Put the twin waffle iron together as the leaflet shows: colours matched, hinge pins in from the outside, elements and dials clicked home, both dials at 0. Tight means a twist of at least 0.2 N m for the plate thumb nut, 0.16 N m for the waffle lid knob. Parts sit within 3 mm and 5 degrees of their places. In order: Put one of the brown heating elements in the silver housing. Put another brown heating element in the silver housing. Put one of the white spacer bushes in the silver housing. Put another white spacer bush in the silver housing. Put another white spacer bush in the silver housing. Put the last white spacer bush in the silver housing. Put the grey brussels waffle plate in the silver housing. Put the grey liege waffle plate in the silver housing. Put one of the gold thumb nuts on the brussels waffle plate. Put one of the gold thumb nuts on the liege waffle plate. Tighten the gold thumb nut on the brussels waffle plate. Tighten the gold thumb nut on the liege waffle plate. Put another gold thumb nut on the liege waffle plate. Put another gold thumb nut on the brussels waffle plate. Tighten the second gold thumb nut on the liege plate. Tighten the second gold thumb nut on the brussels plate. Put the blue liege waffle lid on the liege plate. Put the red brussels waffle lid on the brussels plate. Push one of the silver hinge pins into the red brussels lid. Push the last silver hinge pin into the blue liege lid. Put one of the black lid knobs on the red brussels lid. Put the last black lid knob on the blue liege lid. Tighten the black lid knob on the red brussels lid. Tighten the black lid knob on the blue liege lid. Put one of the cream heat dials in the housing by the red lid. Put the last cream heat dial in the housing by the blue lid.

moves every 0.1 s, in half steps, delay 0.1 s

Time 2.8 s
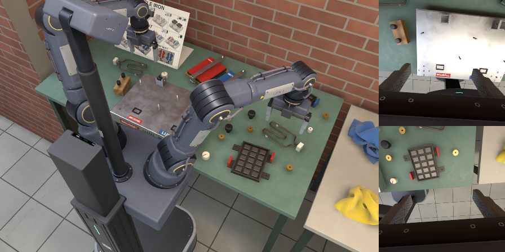C552 R580737433500600500587500451110e512664395 L448742530500600499587500451110e387664484

hold
hold
hold
hold
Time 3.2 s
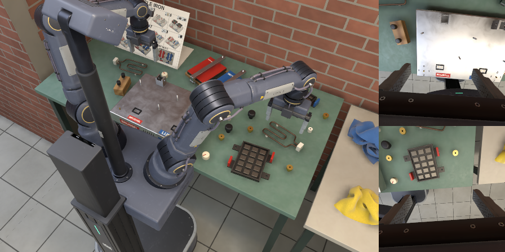C552 R580737433500600500587500452110e513665395 L448742530500600499587500451110e388664484

hold
hold
R510518508500488500460 L484514517500510500460
R526540522500472500460 L471530539500520500460
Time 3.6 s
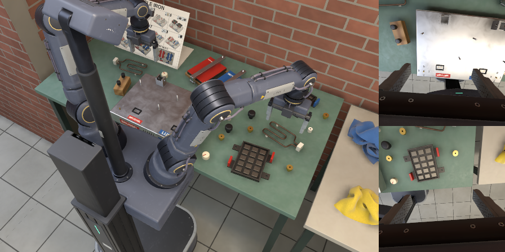C552 R581739434500600500589500454110e514665396 L447743531500600499586500449110e388665485

R542562535500458500460 L459548559500532500460
R550574541500450498500 L448556571500540500460
R556582545500444498460 L440562579502542500469
R557582547500442498469 L440564579502542500500
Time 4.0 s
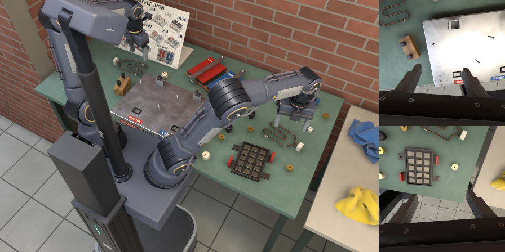C552 R591754443499600499599500489073e529671403 L437755546500600499569500428070e389667492

R557582547500442498500 L443562578502544500500
R557584547502442498500 L440564581500544500500
R556584545502444498500 L442562580500544500500
R554586544500444498500 L442562580502544498500
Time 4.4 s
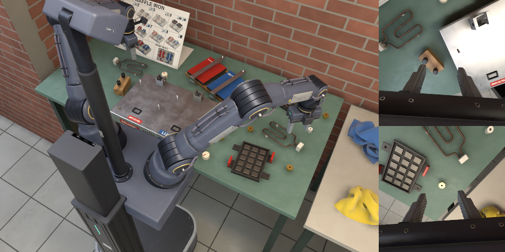C552 R604772453499600500595501531056e545682412 L425769563499600499543499410056e390674504

R554590544500446498500 L440564579502544498500
R551590539500450498500 L442564580502544500500
R543590536502456498500 L444562578502542500500
R538590531500462498500 L442564580502544500500
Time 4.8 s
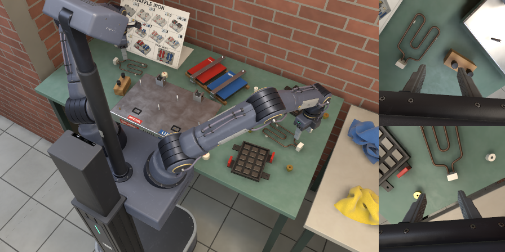C552 R615793462499600500577501564056e558700420 L412783581500600499512499401056e388685517

R526574520500474498500 L442564580502544500500
R514556511500486498500 L442564582502544500500
R503528503502494498500 L444560578502542498500
L448558573500540498500
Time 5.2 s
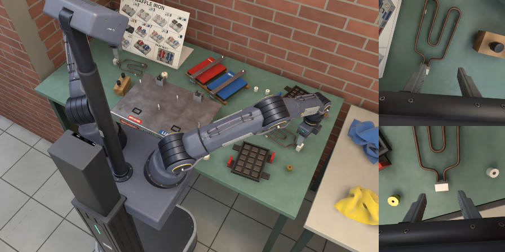C552 R619805465500600500568500573056e562710424 L400798598500600500479500402056e385703530

L457546558500532500500
L470532543502524500500
L485516521
L495504505502504500500
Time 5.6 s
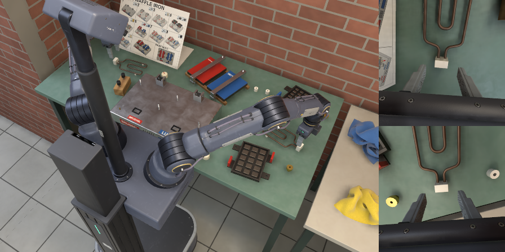C552 R618805465500600500568500573056e562710423 L393806608501600499462500407056e384717536

hold
hold
L500498500
hold
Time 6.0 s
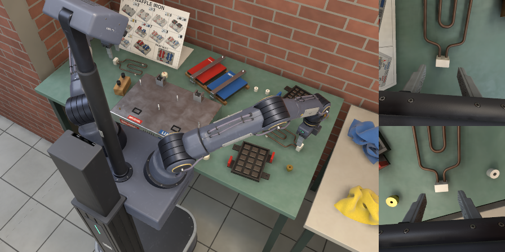C552 R618805465500600500568500573056e562710423 L393805608500600500462500408056e384717536

hold
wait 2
R496516499 L497516497
R496536499 L495536495
R497546497 L495546495
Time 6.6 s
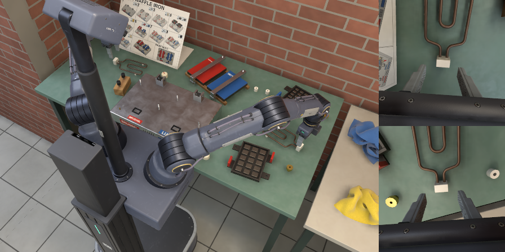C552 R618808465500600500568500573056e563712424 L393808608500600500462500408056e383719536

R498544498 L498544498
R498540498498500500500 L498538498
R498534498 L498532498
R498520500500500500500 L498520498
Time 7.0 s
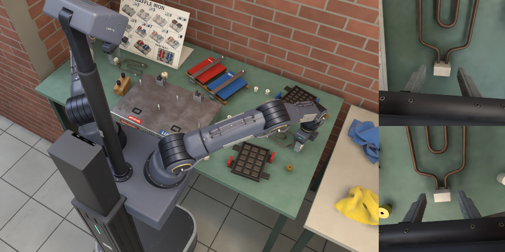C552 R618817465500600499568500573056e565717426 L392817608500600500462500408056e384724538

hold
hold
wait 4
L498496498
hold
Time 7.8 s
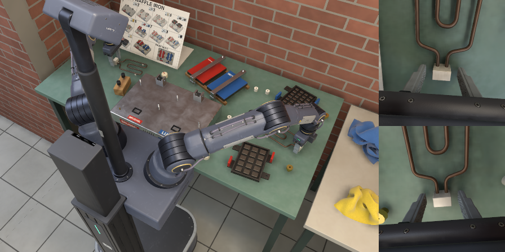C552 R618819465500600500568500573056e565718426 L392819608500600500462500408056e384724538

hold
hold
R498498498500500500460 L500500498500500500460
R498498498500500500460 L500500498500500500460
R498498498500500500460 L498498498500500500460
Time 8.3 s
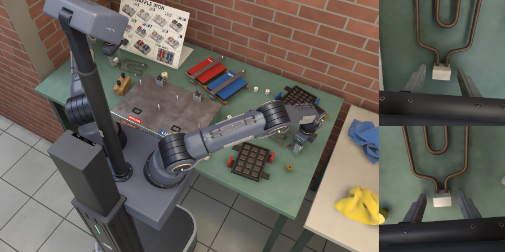C552 R618819465500600500568500573056e565718426 L392819607500600500462500408056e384724538

hold
L498498498500500500460
L498500498500500500467
R498498500500500500460
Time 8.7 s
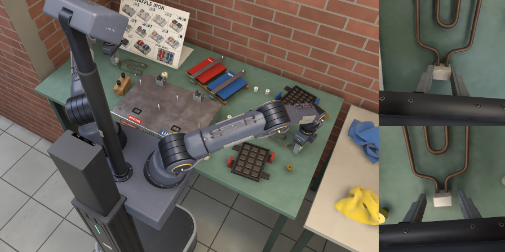C552 R618819465500600499568501573045e565717426 L392819607500600500462500408029e384724538

R498498500500500500462
hold
hold
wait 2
R487476505500516500500 L495478485500488500500
